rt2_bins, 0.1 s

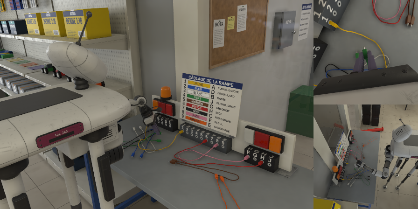R 700 185 92, 28 -31 -91, -75 -66 0, 12. Base. Camera -255 -865 800, 63 69 -35, 72 -69 -6

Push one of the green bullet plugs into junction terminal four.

0 135 116 135 127 128 145 255 128 128 128
